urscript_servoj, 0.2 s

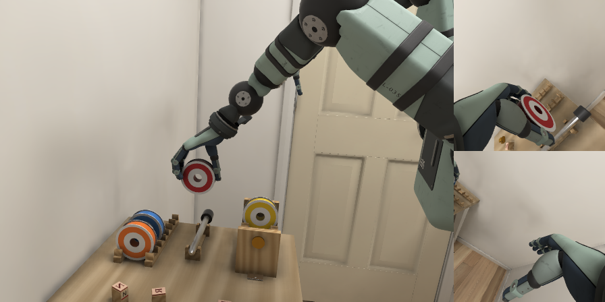R joints 168 -14 -42 108 -45 -27 2, 475 -300 1126, 0 0 -100, 100 0 0, 81, tips 13 -10 103, 18 89 104, 3 90 105, -11 90 102. L joints 129 3 51 89 59 -2 7, 577 58 951, 0 -1 -100, -97 -24 0, 73, tips 13 6 104, 18 -79 105, 3 -80 105, -10 -73 102. Torso joints 663. Base. Camera 277 686 1186, 34 -91 -25, -93 -36 5
servoj([2.9275, -0.2466, -0.7398, 1.8921, -0.7856, -0.4753, 0.0283]) # right
rq_move(0) # right
set_thumb([0.013, -0.010, 0.103]) # right
set_index([0.018, 0.089, 0.104]) # right
set_middle([0.003, 0.090, 0.105]) # right
set_ring([-0.011, 0.090, 0.102]) # right
servoj([2.2495, 0.0579, 0.8882, 1.5602, 1.0307, -0.0392, 0.1285]) # left
rq_move(25) # left
set_thumb([0.013, 0.006, 0.104]) # left
set_index([0.018, -0.079, 0.105]) # left
set_middle([0.003, -0.080, 0.105]) # left
set_ring([-0.010, -0.073, 0.102]) # left
set_torso([0.663])
set_base([0.000, 0.000, 0.0000])

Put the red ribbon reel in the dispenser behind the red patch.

servoj([2.3329, 0.1159, 0.9434, 1.8183, 1.0862, 0.0040, 0.2873]) # left
rq_move(73) # left
set_thumb([0.013, -0.008, 0.107]) # left
set_index([0.018, -0.069, 0.106]) # left
set_middle([0.003, -0.074, 0.105]) # left
set_base([0.000, 0.000, -0.0004])
